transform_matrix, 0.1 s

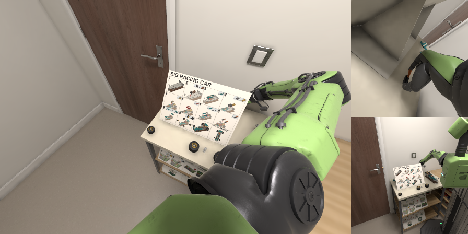R 307 -647 51, 8 -12 -99, 85 52 0, 25, tips 15 19 124, 16 74 125, 6 44 63, -10 42 56. Base. Head -38 52. Camera 109 -47 658, 49 -38 -79, -61 -79 0
matrix: -0.517 0.853 0.076 0.307 0.844 0.522 -0.119 -0.647 -0.141 0.002 -0.990 0.051; gripper: 0.025; thumb: 0.015 0.019 0.124; index: 0.016 0.074 0.125; middle: 0.006 0.044 0.063; ring: -0.010 0.042 0.056
base: 0.000 0.000 0.000
head: -0.662 0.909

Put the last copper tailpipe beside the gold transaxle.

matrix: -0.516 0.853 0.076 0.306 0.845 0.522 -0.121 -0.646 -0.143 0.002 -0.990 0.080; gripper: 0.010; thumb: 0.017 0.039 0.119; index: 0.018 0.053 0.120
